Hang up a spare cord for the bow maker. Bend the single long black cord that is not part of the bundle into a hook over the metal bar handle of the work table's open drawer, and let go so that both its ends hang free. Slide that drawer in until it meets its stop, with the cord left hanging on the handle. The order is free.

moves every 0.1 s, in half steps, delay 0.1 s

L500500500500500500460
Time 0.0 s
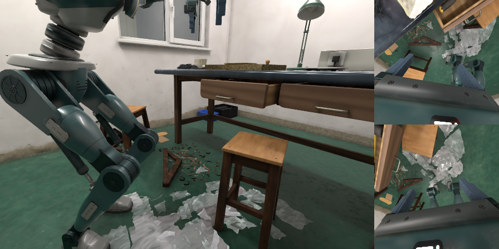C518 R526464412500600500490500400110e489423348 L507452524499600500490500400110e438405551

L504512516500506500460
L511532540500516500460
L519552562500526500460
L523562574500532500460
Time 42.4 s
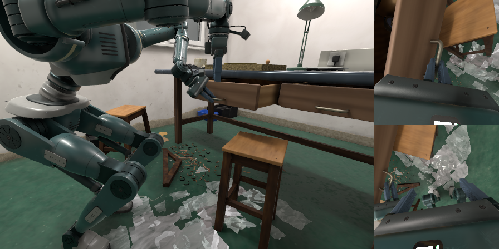C518 R526511412500600500490500400110e489470348 L532540462574567508444568454010e490452513

hold
hold
L486490496498502502500
L464474489496502502500
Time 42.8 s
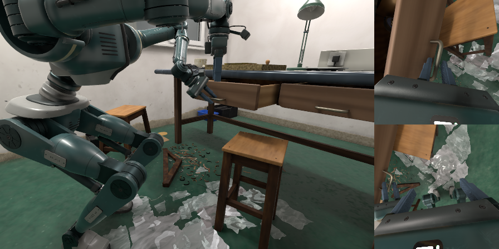C518 R526512412499600500490500400110e489470348 L531540462574567508443568454024e490452513

L456456495496500506526
L464444511496498512500
L472434522494498518500
L476432528494498522500
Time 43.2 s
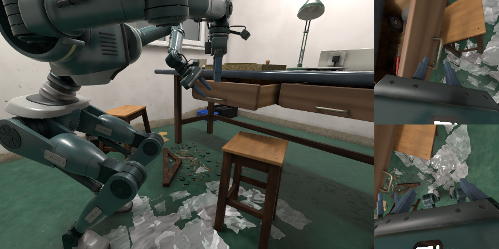C518 R526512412499600500490500400110e489470348 L523529463570572506439563451043e485445518

L479434532494496522500
L483436534494496524500
L493442540494496526500
L505452550492496526500
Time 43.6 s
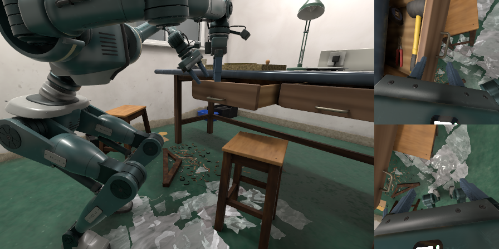C518 R526511412499600500490500400110e489470348 L519514469556583503431549447050e467436531

L517466558492496528500e453526547
L529480560492496528500
L537488563494498526500
L539492563494498524500
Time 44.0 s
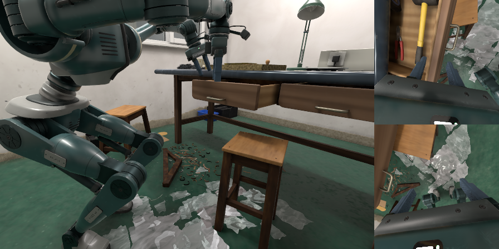C518 R526512412499600500490500400110e489470348 L524507482539592498425531442050e457441540

L539496563494496524500
L539498563494496524500
L537512557494498520500
L535534547496498516500
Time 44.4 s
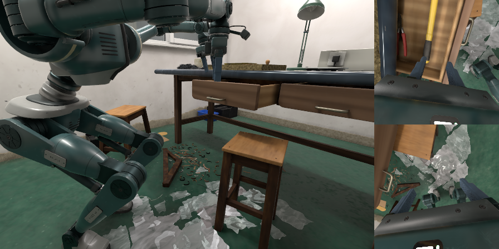C518 R526511412500600500490500400110e489470348 L533506496522597493422514439050e458443541

L529554534498498512500
L524566522498498508500
L518564514
L512550510
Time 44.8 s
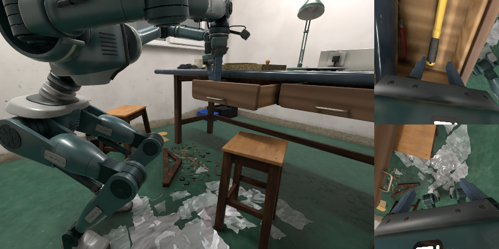C518 R526511412500600500490500400110e489470348 L539519502514599491422505437050e464447539

L506530506500500500500
L502514502
hold
hold
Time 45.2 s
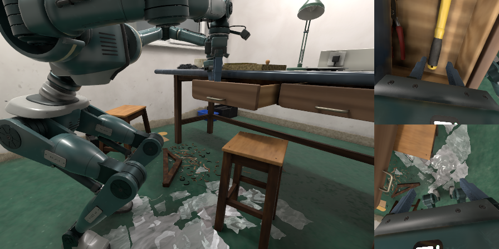C518 R526511412500600500490500400110e489470348 L540524503514599491422505437050e467449538

hold
L502512502502500500500
L504524504
L506530506502500500500
L506530506502500500500
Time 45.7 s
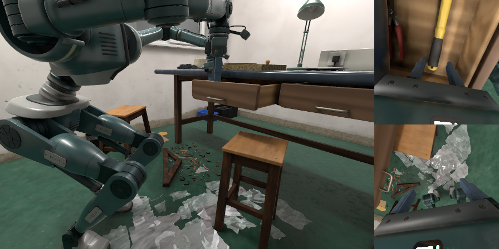C518 R526511412500600500490500400110e489470348 L541527504514599492422506437050e468450538

L504528504502500500500
L504524504502500500500
L502514502
hold
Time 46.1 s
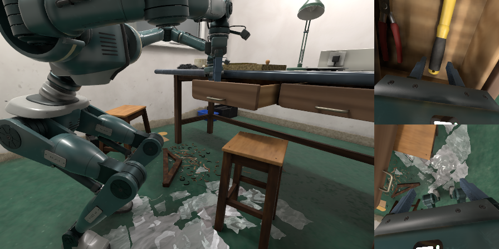C518 R526511412500600500490500400110e489470348 L542533505513599493422506437050e470451537

hold
hold
L500504500
L500508500
L500512500
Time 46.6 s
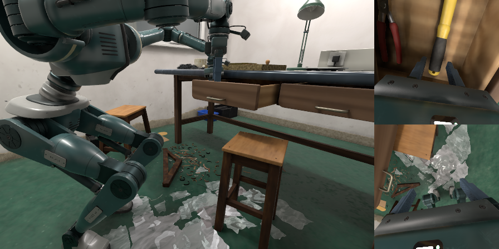C518 R526511412500600500490500400110e489470348 L542534505514599493422507437050e470451537

L500512500
L500510500
L500510500
L500510500
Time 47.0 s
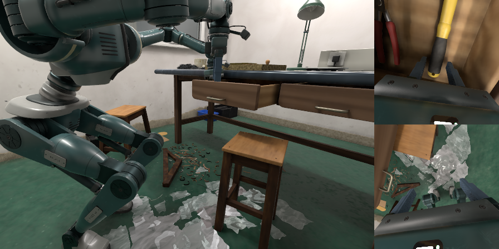C518 R526511412500600500490500400110e489470348 L542536505513599493422506437050e471452537

L500510500
L500510500
L500510500
L500510500
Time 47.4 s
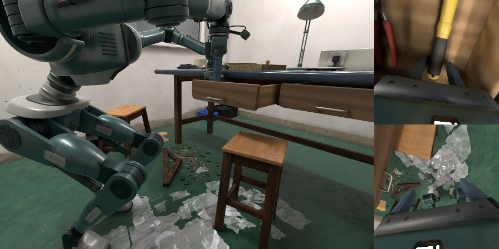C518 R526511412500600500490500400110e489470348 L542538505513599493422506437050e471453536

L502510500
L502510500e504494494
L500500500e500500500
hold
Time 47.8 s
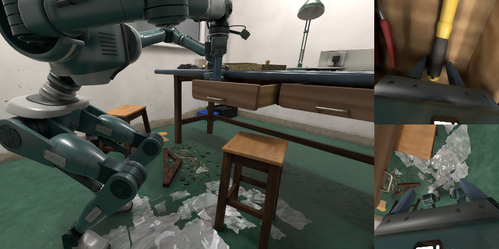C518 R526511412500600500490500400110e489470348 L542540505513599493422506437050e472453536

hold
hold
hold
hold
L500500500500500498460
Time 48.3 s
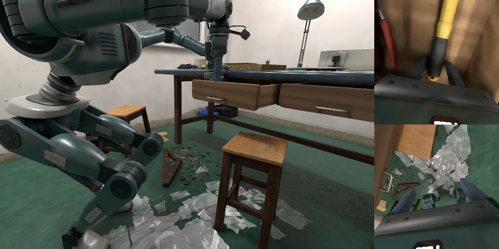C518 R526511412500600500490500400110e489470348 L542540505513599493422506437050e472453536

L500500500500500498460
L500500500500500500460
L500500500500500500462
hold
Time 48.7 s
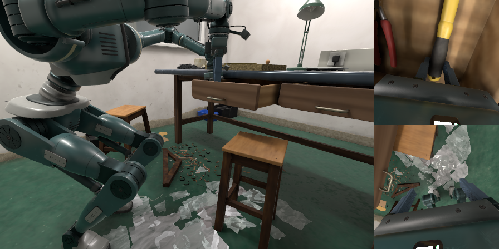C518 R526511412500600500490500400110e489470348 L542540505514599493422507437034e471453536

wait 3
L500500500
L500498500
L500494500
L500492500
L500492500
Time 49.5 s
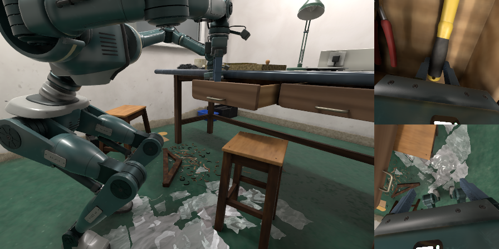C518 R526512412499600500490500400110e489470348 L542539505514599494422507437034e471453536

L500492500
L500490500
L500492502500500500500
L500492502
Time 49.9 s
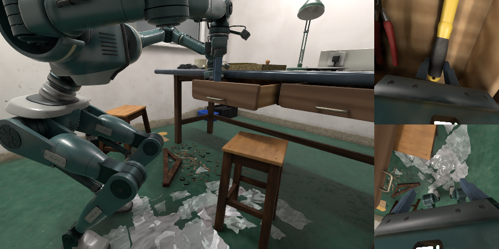C518 R526511412499600500490500400110e489470348 L542538505514599494422507438034e471452536

L502490502
L502490500
hold
hold
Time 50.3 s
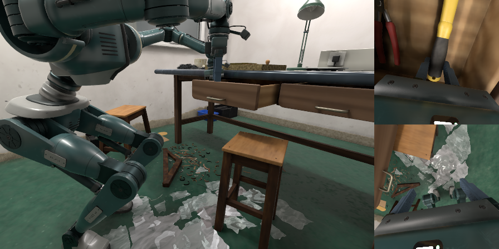C518 R526511412500600500490500400110e489470348 L542536505513599494422506438034e471452536

L500498500
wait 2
L500482500
L500466498498500498500
L500456496496498496500
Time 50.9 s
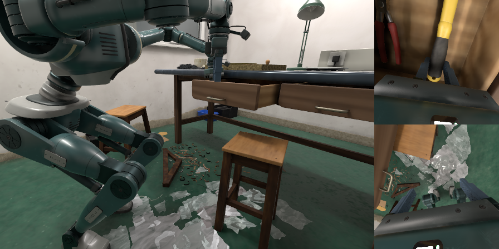C518 R526512412499600500490500400110e489470348 L542533505513599494422507438034e470451537

L500454498496498496500
L500452498
L500454498498500498500
L500454498496502498500
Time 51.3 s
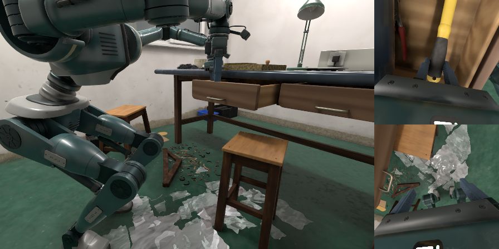C518 R526512412499600500490500400110e489470348 L542524504515599492423507437033e467449538

L500454498496500498500
L500454498496500496500
L500452496496500496500
L498452498
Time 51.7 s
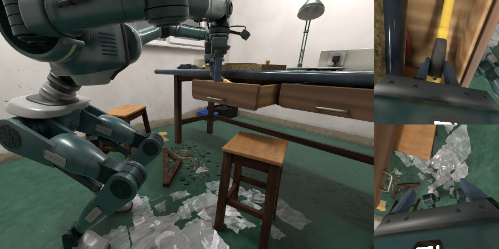C518 R526512412499600500490500400110e489470348 L542514503516598490422506437033e465446538

L500450498496500496500
L500452498
L498454498
L500452496496500496500
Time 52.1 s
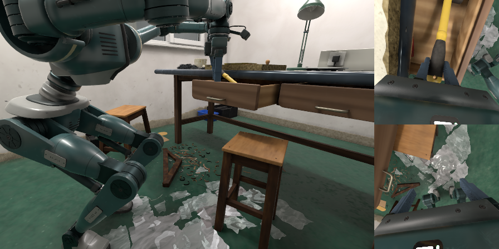C518 R526512412499600500490500400110e489470348 L542504503516598489422505437033e463444538

L498452500
L498452500496500496500
L498452498
L496454500
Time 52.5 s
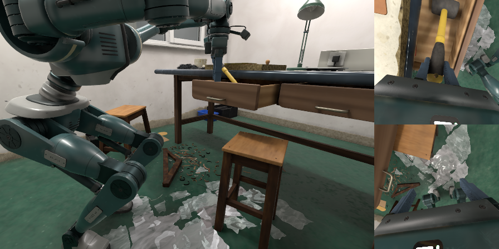C518 R526512412499600500490500400110e489470348 L541494503518598487423506437033e461441538

L496454500
L496452500
L498452500
L496456500
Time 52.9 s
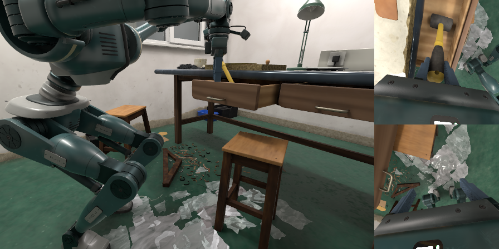C518 R526512412499600500490500400110e489470348 L541484503518597487423506437033e460438537

L496462500
L498476500
hold
hold
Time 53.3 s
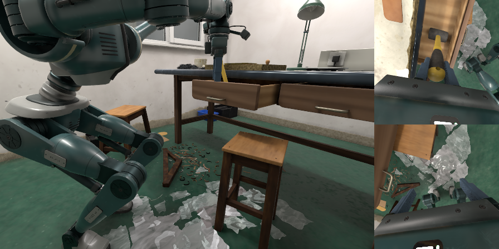C518 R526512412499600500490500400110e489470348 L540478503518598487423506437033e460436535

hold
L498476502
L494452502
L490434502
L488430504498500498500
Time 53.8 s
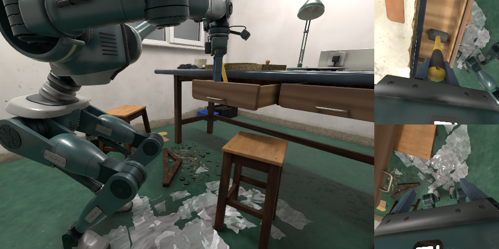C518 R526512412499600500490500400110e489470348 L540473503518598487423505437033e460434535

L486428506
L482428506
L470438511
L458448515
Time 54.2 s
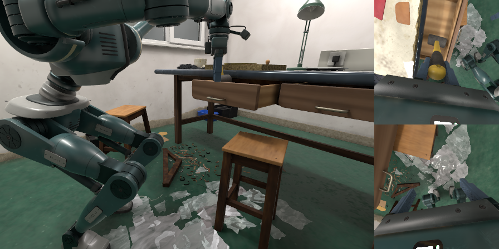C518 R526512412499600500490500400110e489470348 L537458504517598487423505437033e458430532

L446464519
L438480521
L434492523
L434498523
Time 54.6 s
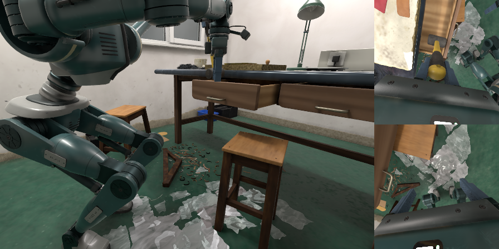C518 R526512412499600500490500400110e489470348 L525451509518597487423506437033e450430536

L434500525
L436502527
L438504529e456530529
L439506533e452526523
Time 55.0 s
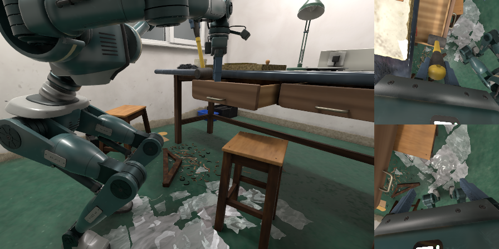C518 R526512412499600500490500400110e489470348 L511451514518597487423506437033e441437544

L441508535e454530521
L445512539496500500500e460536521
L447516545e464540521
L451518545498502500500e464538517
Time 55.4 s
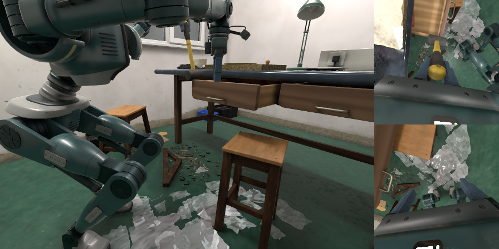C518 R526512412499600500490500400110e489470348 L498453522517597486423505437033e430445549

L455520545498502500500e456530511
L457520547496500502500e450518505
L459524549e446514501
L461530547498500500500e438506495
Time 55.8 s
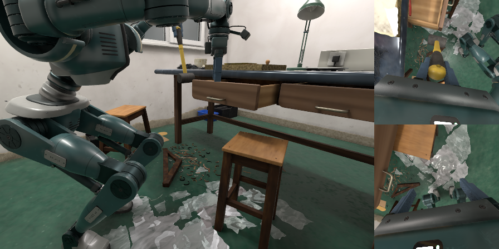C518 R526511412499600500490500400110e489470348 L487459533516598485422502437033e421452552

L467538541e434496489
L471546536e436488483
L478554530e442482479
L484560524500500502500e456488483
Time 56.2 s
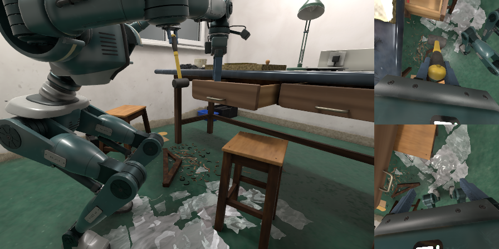C518 R526511412499600500490500400110e489470348 L480468542516597484422502437033e406452550

L492564516e474502492
L498566508
L502564504
L504564502
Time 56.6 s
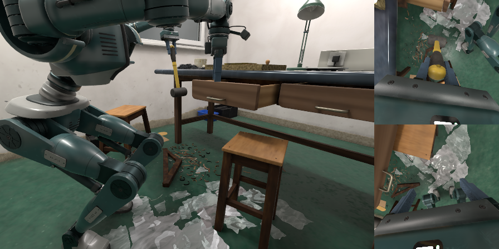C518 R526512412499600500490500400110e489470348 L478483546515598484423501437033e399452547

L504566502
L504566502
L504566502
L504566502
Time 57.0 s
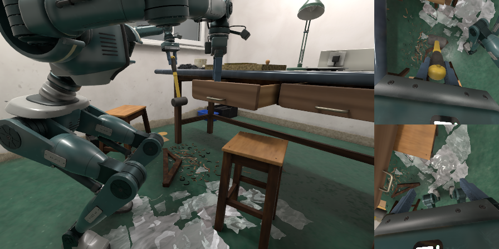C518 R526511412500600500490500400110e489470348 L479498546515598484423501437033e397455547

L504566504
L504566502
L502566502
L502566502
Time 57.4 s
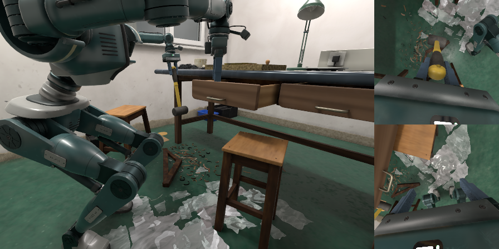C518 R526511412500600500490500400110e489470348 L479514547515598484423501437033e397456548

L504566502
L504566502
L504566504
L504566502
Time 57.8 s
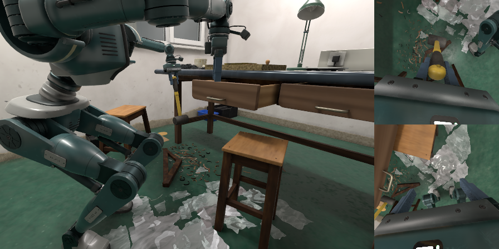C518 R526512412500600500490500400110e489470348 L480529548515597484423501437033e400458549

L502566502
L502566502
L504566502
L504562502
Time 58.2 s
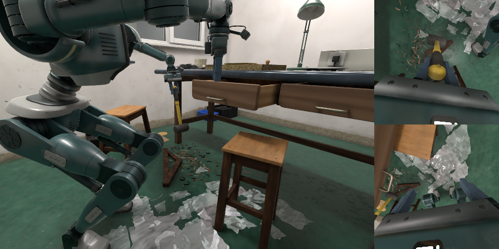C518 R526511412500600500490500400110e489470348 L481545548515597483423501437033e405460551

L502552502
L502544500
L502534500500502500500
L502524500
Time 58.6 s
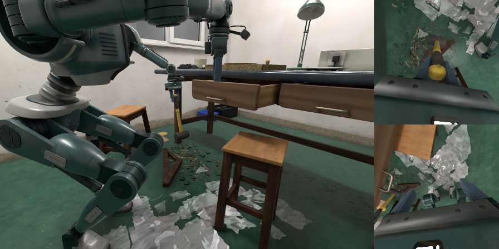C518 R526511412500600500490500400110e489470348 L481558549515597483423501436033e411463553

L500510500
L500500500
hold
hold
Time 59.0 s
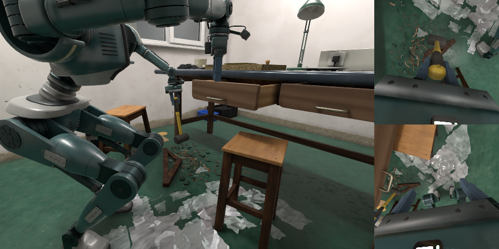C518 R526511412500600500490500400110e489470348 L481562549514598484422501437033e413464554

hold
L500496498498500500500
R500504500 L500500498
R500516500e500516500 L500514500e498518500
R500534500e500534500 L500530500e496536500
R500546500e500544498 L500542500e500542500
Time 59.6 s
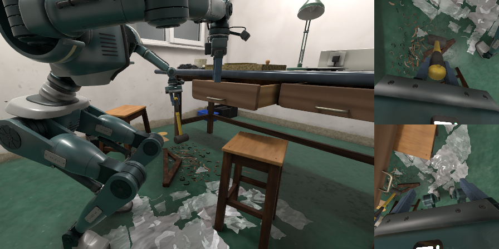C518 R526513412500600500490500400110e489471348 L481563549514598483422500437033e414466554

R500546500e500542498 L500544500e504540500
R500544498e500542498 L500544500e502542500
R500542500e500542500 L500540498e498542500
R500540500e500540500 L500536500e496540500
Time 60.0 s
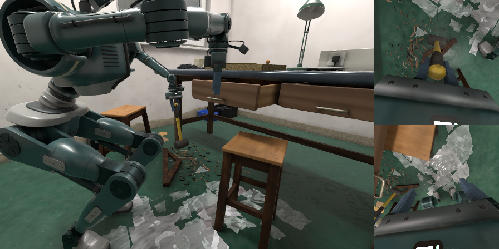C518 R526523412499600500490500400110e489481348 L482574549514598483422500437033e414475554

R500534500e500536500 L500530500e496536500
R500522500e500526500 L500518500e492528498
Re500514504 Le492518498
hold
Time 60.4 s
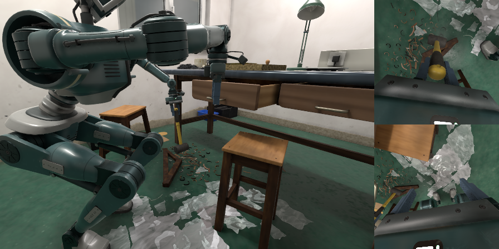C518 R526531412499600500490500400110e489488348 L481581549514598483422500437033e414483554

hold
hold
hold
L516506492496500498500
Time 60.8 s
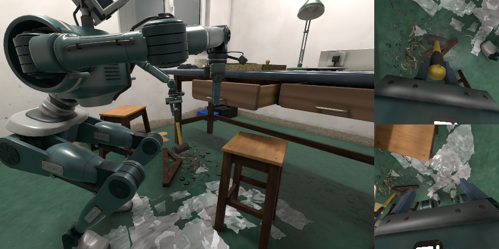C518 R526531412499600500490500400110e489489348 L482581549514598483422500437033e413484554

L534514487494500496500
L544520481492502494500
L546520481494502494500
L548520481494502494500
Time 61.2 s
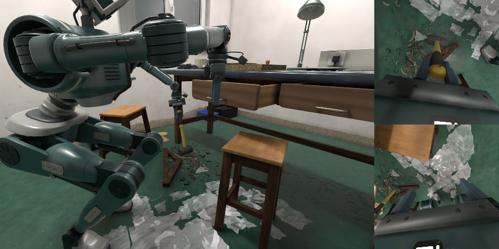C518 R526531412500600500490500400110e489489348 L489585546516597480422500438033e419487555

L548520481492502494500
L548522479490502494500
L548520481492502494500
L550520481494500492500
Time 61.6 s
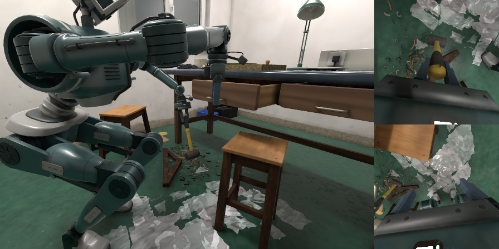C518 R526531412500600500490500400110e489489348 L499590542519595475421499439033e428492556

L548520481492500494500
L546520481492502494500
L546520481492502494500
L546522481492502494500
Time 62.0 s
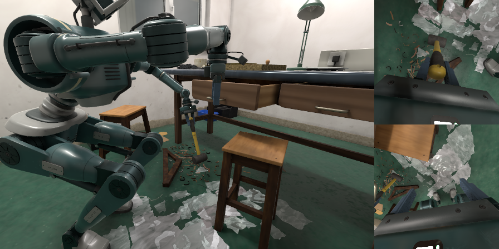C518 R526531412500600500490500400110e489489348 L510596538523593471420500440033e438498555

L546524479492502494500
L544526481492502494500
L542526481492502494500
L540530479492502494500
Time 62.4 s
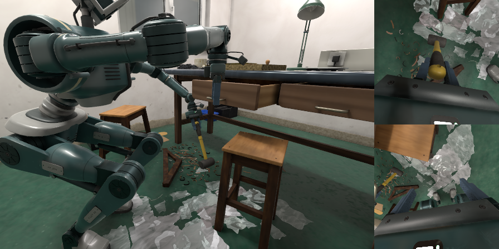C518 R526531412500600500490500400110e489489348 L520602534525590465419500441033e447504552

L538532479492502494500
L534534481492504494500
L532534481492504494500
L530534481492502494500e534536475
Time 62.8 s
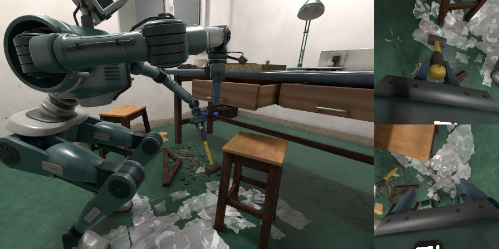C518 R526531412500600500490500400110e489489348 L528610530527588461418500443033e456512547

L526534482492502496500
L524528484494502496500
L518524486494502496500
L516516490494502496500
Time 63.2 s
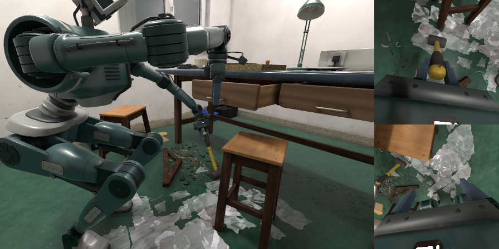C518 R526531412499600500490500400110e489489348 L534618527529586458417500444033e463520541

L510510492
L506504496496500496500
hold
hold
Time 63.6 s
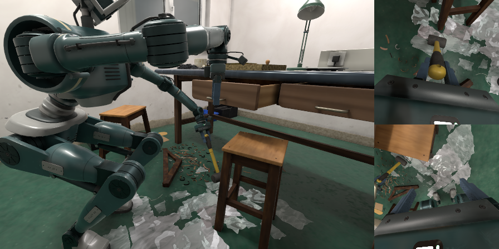C518 R526531412499600500490500400110e489489348 L536621525529585456417500445033e465524538

hold
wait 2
L502494498
hold
hold
